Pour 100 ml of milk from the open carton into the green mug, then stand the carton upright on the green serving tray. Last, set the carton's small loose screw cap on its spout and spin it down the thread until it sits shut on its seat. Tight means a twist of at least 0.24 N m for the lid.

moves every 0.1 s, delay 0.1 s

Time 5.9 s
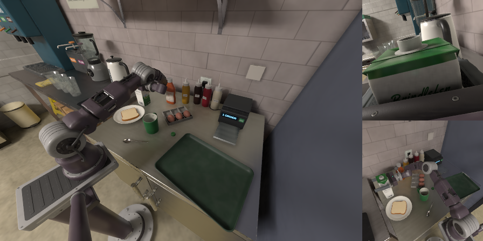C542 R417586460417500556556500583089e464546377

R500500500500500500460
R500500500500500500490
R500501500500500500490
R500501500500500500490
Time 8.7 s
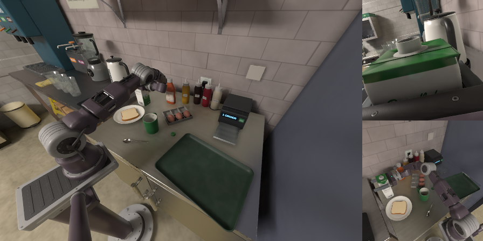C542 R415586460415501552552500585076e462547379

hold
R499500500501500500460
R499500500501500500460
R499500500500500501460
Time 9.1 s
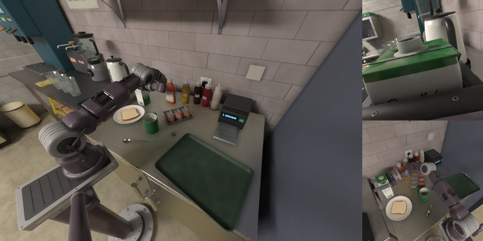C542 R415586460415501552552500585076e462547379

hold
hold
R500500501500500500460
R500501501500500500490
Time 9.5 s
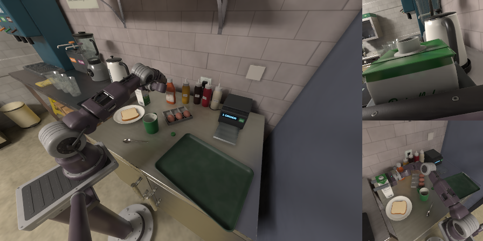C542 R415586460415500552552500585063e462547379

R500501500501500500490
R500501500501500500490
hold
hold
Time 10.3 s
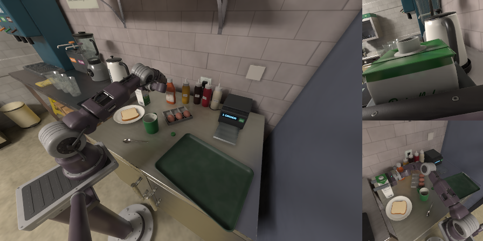C542 R415586460415500552552500585063e462547379

R500498500
R500494500
R500486499501500499500
R502477497501499498500
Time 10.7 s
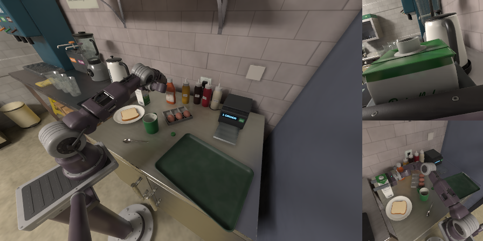C542 R415584460415499552552500585063e463546378

R505469492502497495500
R507461487505496493500
R510457482507495490500
R512455477509493488500e495464484
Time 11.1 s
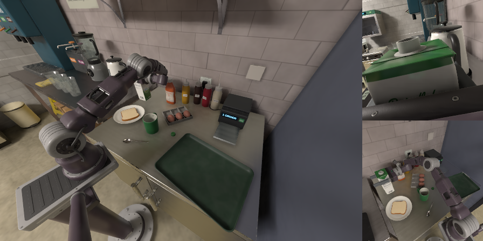C542 R418570455412504548548490587063e462534373

R514454473510492487500e494466483
R514454472511491487500
R515458472512491487500
R516464472513491487500
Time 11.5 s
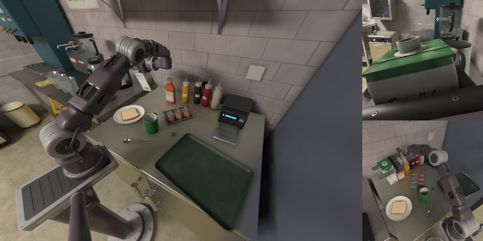C542 R424552443409513539534470589063e461521366

R516474471513490487500
R516487471513490487500
R517501471513491487500
R517512471513491487500
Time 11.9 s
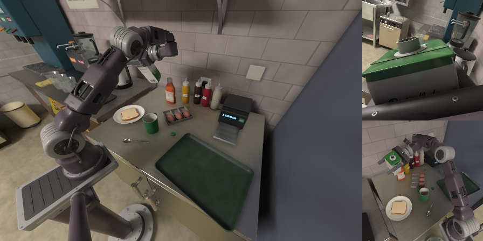C542 R431546431407522531516450585063e462516360

R517520471513490486500
R518524471513490486500
R518527471513491486500
R518529471513491487500
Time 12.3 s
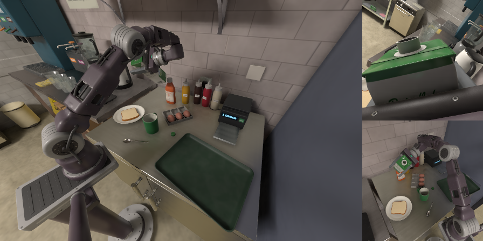C542 R438556419408532524497434575063e465515356

R517532473513491487500
R516536475512492488500
R515541477511493489500
R514545479510493489500
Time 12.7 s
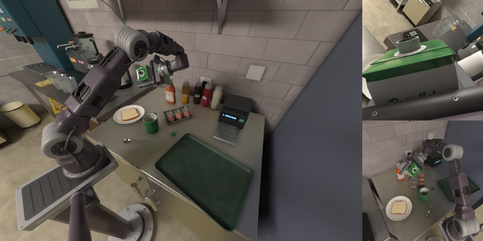C542 R444569410410539520482425563063e468516354

R513547481509493490500
R511547483508494491500
R510541486507496492500
R509532489506497492500
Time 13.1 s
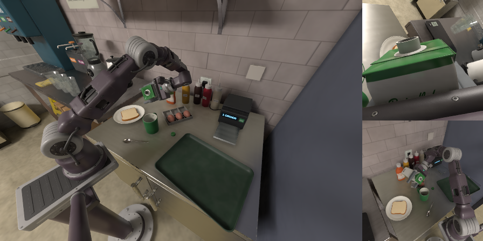C542 R449589402412545517469420552063e473522354

R506522492505497493500
R504513495504498495500
R503505498
hold
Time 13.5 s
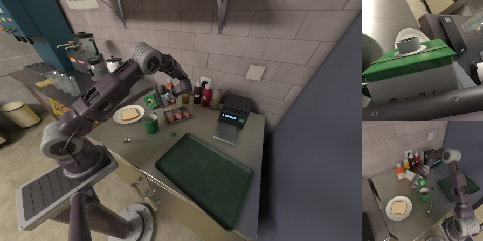C542 R451598399414548516464420548063e476525354

hold
hold
hold
hold
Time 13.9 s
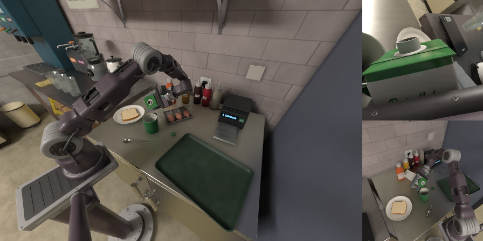C542 R451598399414549516464420548063e476525354

R501498501
hold
R501498501
hold
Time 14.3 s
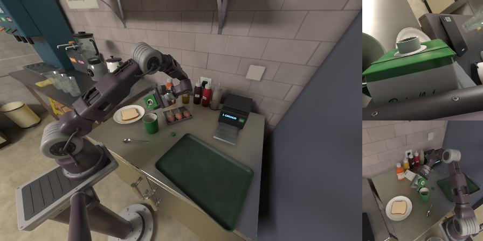C542 R451598399414549516464420548063e476525354

hold
R501500501503499498500
R500502501504499497500
R499504501506498497500
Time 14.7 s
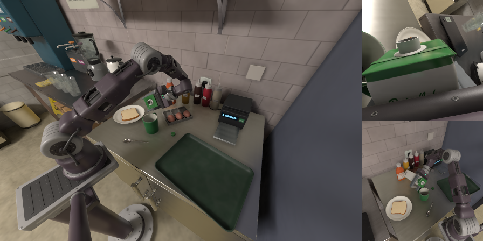C542 R451598399414549516463419546063e476526354

R499505501508497497500
R498506501509496496500
R497505501510496496500
R497504502511495496500
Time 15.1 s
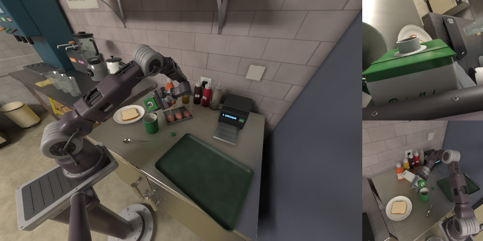C542 R449601399414549516459416536063e477527354

R498502502511495496500
R499499501509496496500
R499498501508497497500
R500498501506497497500
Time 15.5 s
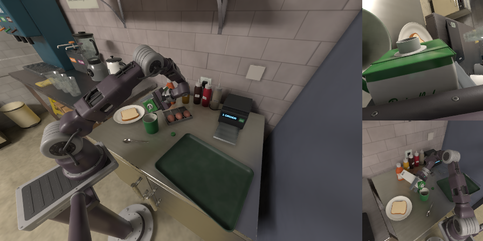C542 R448602400414549516455414523063e477527354

R500498500505498497500
hold
hold
R501498501502500498500
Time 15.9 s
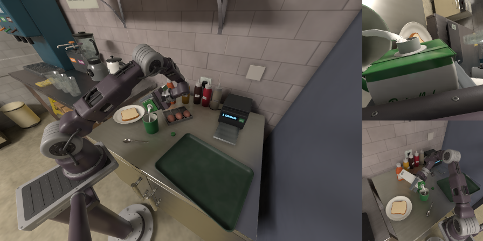C542 R448602400415549516454414520063e477527354

hold
R501499501503500498500
R501499500
hold
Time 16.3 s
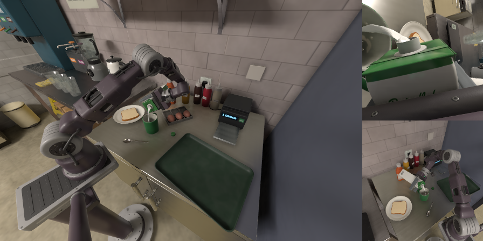C542 R448602400415549517454413519063e477526354

hold
hold
hold
hold
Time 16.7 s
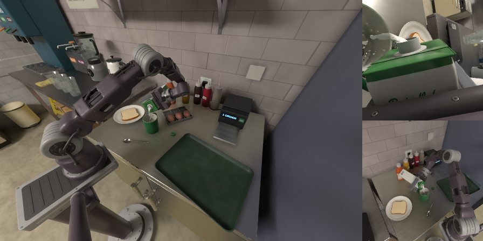C542 R448602400415549517453413519063e477526354

hold
R501498500502500498500
hold
hold
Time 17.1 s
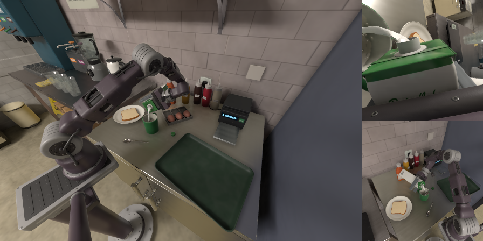C542 R448602400415550517453414519063e477526354

hold
hold
R501498500502500498500
R500498500503500498500
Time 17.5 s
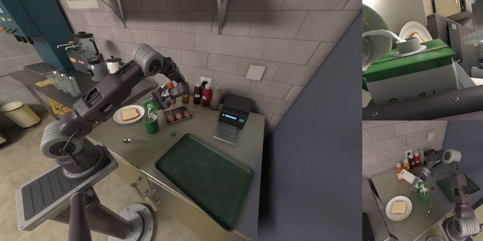C542 R448602400415550517453414519063e477526353

R500498499504499498500
hold
R500498499
hold
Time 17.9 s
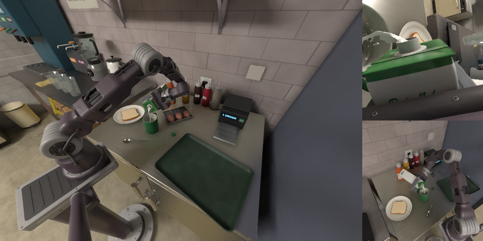C542 R448602399415550517453413516063e477526353

R501499500502500498500
hold
hold
hold
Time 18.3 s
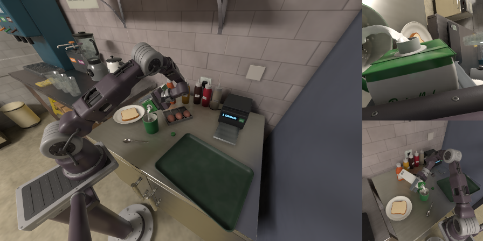C542 R448602399415550517452414516063e477526353

hold
hold
hold
hold
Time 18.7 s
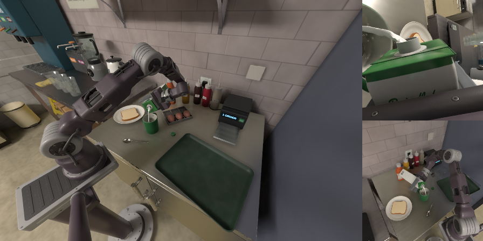C542 R448602399415550517452414516063e477526353

hold
hold
hold
hold
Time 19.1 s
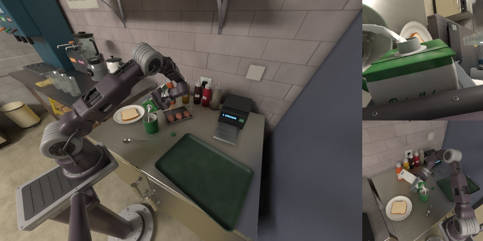C542 R448602399415550517452414516063e477525353

hold
hold
hold
hold
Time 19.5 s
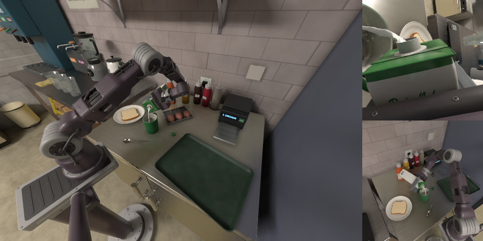C542 R448602399415550517452414516063e477525353

hold
hold
hold
R502499500499501499500
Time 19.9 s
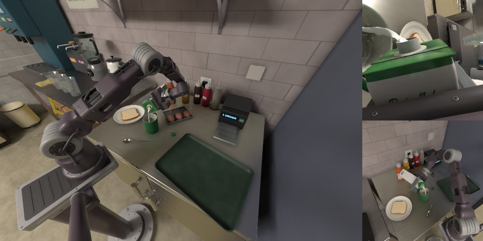C542 R448602399415550517452414516063e477525353

R503499500496503500500
R504500500493505500500
R505501499491506500500
R504500499492506500500
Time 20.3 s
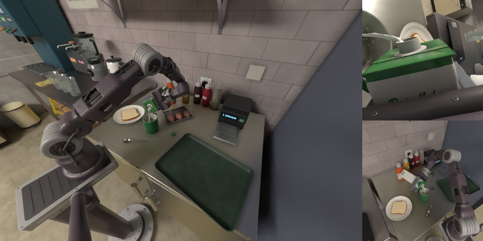C542 R449602399415550517456415530063e477526354

R503499500496504500500
R502499500499502499500
hold
hold
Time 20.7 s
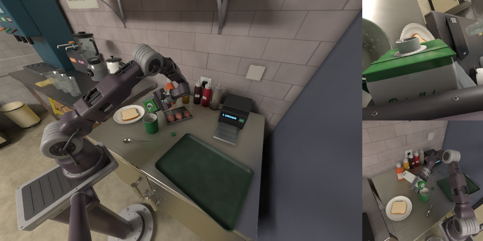C542 R449603399415550517458417537063e477526354

hold
hold
hold
hold
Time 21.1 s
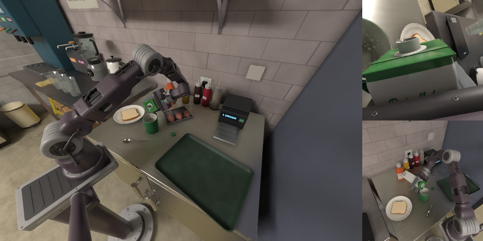C542 R449603399415550517458417537063e477526354

R501499501
hold
R501499500
hold
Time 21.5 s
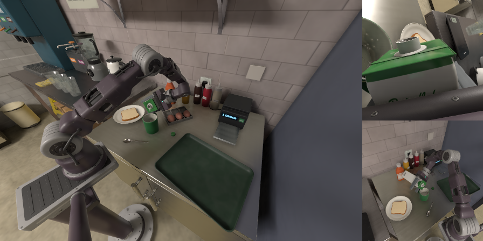C542 R449603399415550517458417537063e477527354

hold
hold
hold
hold
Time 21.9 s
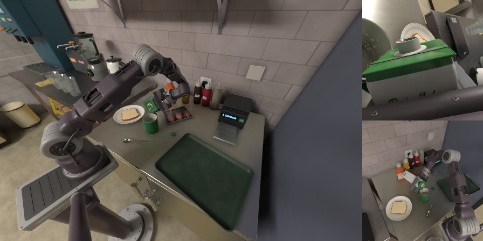C542 R449603399415550517458417537063e477527354

hold
hold
hold
hold
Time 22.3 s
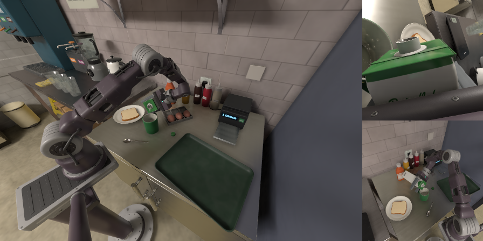C542 R449603399415550517458417537063e477527354

hold
hold
hold
hold
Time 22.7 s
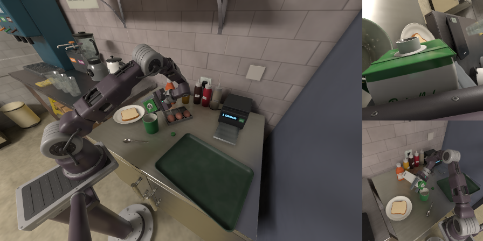C542 R449603399415550517458417537063e477527354

hold
hold
hold
hold
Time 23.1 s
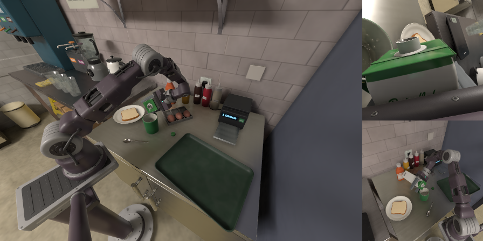C542 R449603399415550517458417537063e477527354

hold
hold
hold
hold
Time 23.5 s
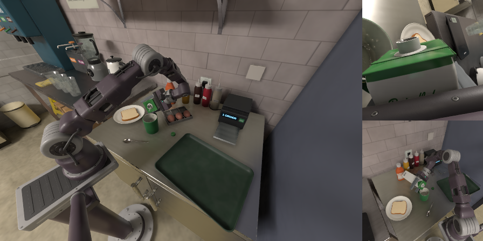C542 R449603399415550517458417537063e477527354

hold
hold
hold
R504491501498503499500
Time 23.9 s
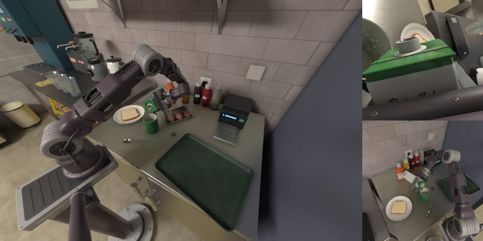C542 R449603399415550517458417537063e477527354

R508482501494506501500
R518477501492510503500
R527475500492513505500
R533475499493515506500
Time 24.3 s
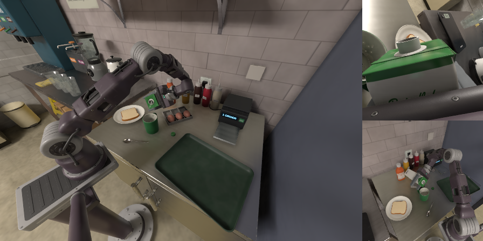C542 R456595399415548522469421553063e477525351

R535476499494515507500
R534477498494515507500
R533479496494515508500
R531481495494516508500
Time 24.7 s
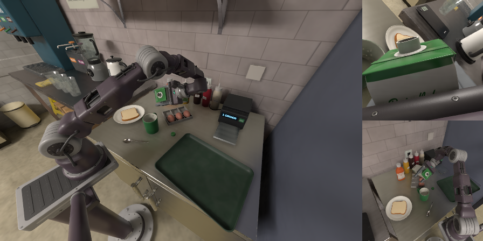C542 R470585398416540536493426567063e483527345

R530483494495515508500
R530484492495515508500
R528485490495515508500
R527486489494515509500
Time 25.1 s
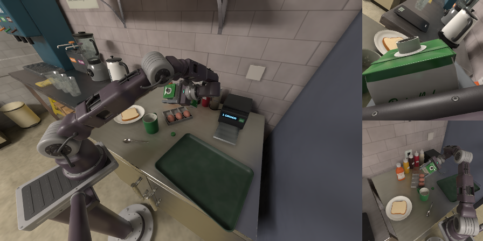C542 R483579395420532551520434573063e487528337

R525488488495514509500
R525493486495514510500
R523497484495514510500
R522499483495514511500
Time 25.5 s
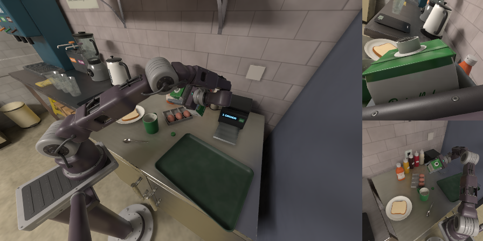C542 R493576389427524564545447571063e491530329

R520499481495514511500
R519499479496513511500
R518499478496513511500
R516499476496513511500
